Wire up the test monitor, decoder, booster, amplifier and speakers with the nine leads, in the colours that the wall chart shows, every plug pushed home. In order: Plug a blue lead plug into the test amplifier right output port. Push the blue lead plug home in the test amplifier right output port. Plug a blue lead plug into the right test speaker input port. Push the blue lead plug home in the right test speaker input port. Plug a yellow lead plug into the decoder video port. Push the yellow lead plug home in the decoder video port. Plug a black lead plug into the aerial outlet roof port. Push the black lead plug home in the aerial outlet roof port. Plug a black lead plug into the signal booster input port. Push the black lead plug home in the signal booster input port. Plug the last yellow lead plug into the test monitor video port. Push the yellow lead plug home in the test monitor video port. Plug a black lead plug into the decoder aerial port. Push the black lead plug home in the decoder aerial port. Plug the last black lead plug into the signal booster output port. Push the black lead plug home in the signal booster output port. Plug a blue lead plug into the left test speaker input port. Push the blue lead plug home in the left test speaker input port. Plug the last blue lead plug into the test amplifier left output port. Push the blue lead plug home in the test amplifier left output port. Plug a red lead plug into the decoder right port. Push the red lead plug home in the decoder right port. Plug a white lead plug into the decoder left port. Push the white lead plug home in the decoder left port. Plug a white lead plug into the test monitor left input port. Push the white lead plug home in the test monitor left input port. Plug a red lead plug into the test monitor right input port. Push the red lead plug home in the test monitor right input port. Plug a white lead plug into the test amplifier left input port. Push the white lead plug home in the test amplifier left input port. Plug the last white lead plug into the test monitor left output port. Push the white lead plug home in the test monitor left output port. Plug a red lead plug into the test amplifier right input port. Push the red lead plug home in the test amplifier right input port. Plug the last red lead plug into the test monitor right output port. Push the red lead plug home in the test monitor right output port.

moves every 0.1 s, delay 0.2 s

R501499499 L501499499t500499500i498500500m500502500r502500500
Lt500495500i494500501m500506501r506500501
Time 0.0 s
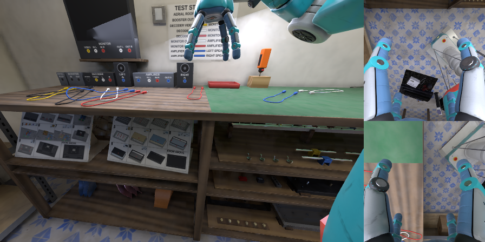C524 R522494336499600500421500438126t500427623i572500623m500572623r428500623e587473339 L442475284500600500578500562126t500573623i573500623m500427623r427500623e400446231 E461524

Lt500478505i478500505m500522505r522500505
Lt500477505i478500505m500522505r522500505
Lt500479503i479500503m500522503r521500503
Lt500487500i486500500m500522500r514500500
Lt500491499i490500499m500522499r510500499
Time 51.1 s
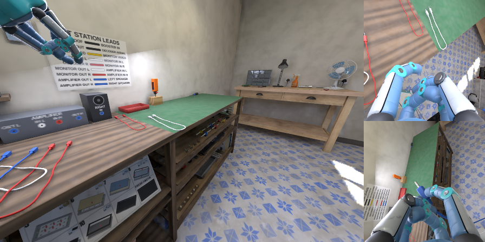C519 R580401324500554584500584446000t500515599i510500622m500485575r490500621e622424259 L443491324522575562526434570000t500485598i515500623m500516575r485500623e367462255 E500520

R499498500500500500500 B527505588
R500499500 L500499500 B525507573
B521509554
R501498497 L501499499 B517512533
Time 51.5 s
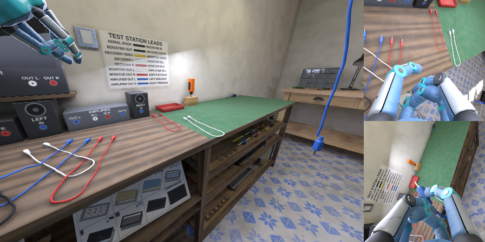C520 R579401324500554584500584446000t500515598i510500622m500485576r490500621e622424258 L443491324522575562526434571000t500485598i515500623m500516575r485500623e367462255 E500520

L502498499500501500500 B513514514
R502499498 L502499500 B507515498
hold
L501497497
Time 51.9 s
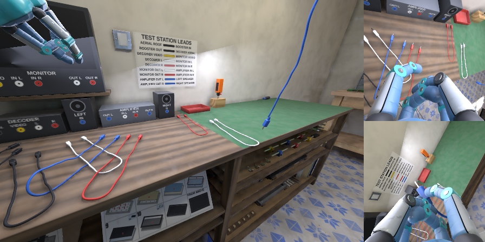C520 R580401324500554584500584446000t500516598i510500622m500485575r490500621e624424253 L443491324523575562526434571000t500485599i515500623m500516575r485500623e369462258 E500520

hold
hold
hold
hold
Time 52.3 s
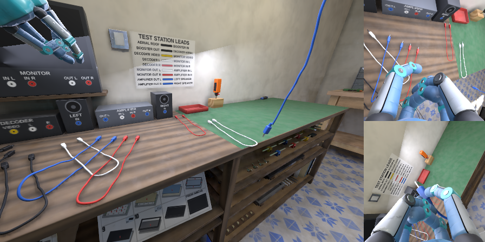C519 R580401323500554584500584446000t500515599i510500622m500484575r490500621e624425253 L443491324522575562526434571000t500485597i515500623m500516575r485500623e369463258 E500520

hold
hold
hold
hold
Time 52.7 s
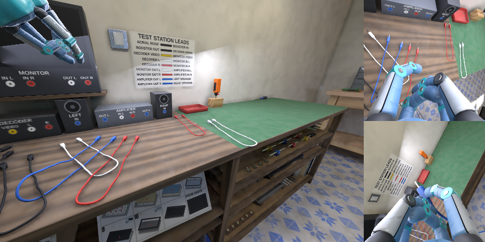C519 R580401323500554584500584446000t500515598i510500622m500485576r490500621e624425253 L443491325522575562526434571000t500485598i515500623m500516575r485500623e369463258 E500520

B500500500
hold
hold
hold
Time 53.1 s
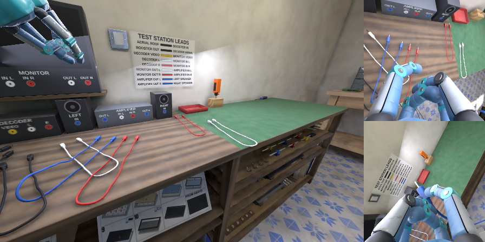C519 R580401323500554584500584446000t500516598i510500622m500485575r490500621e624425253 L443491324523575562526434571000t500485598i515500623m500516575r485500623e369463258 E500520

hold
hold
R499499501 L499499500
hold
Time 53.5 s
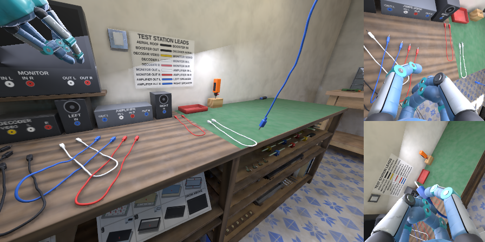C519 R580401323500554584500584446000t500515598i510500622m500485575r490500621e624425253 L443491325522575562526434571000t500485598i515500623m500516575r485500623e369463258 E500520

hold
hold
hold
hold
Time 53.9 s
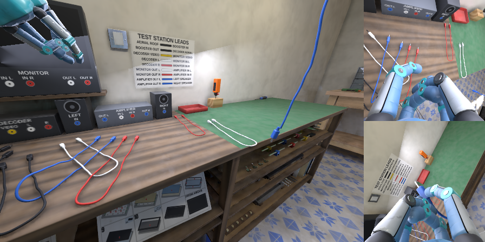C519 R580401324500554584500584446000t500515598i510500622m500485575r490500621e624424253 L443491324523575562526434571000t500485598i515500623m500516574r485500623e369462258 E500520

hold
hold
hold
hold
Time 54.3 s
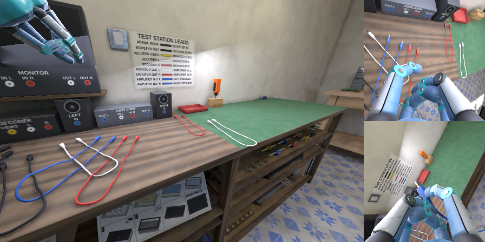C520 R580401324500554584500584446000t500516599i510500622m500485575r490500621e624424253 L443491324522575562526434571000t500485597i515500623m500516575r485500623e369462258 E500520

hold
hold
hold
R501499498 L501499499
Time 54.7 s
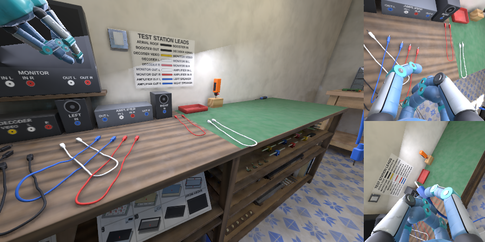C520 R580401324500554584500584446000t500515598i510500622m500485575r490500621e624424253 L443491324522575562526434571000t500485598i515500623m500516575r485500623e368462258 E500520

hold
hold
hold
hold
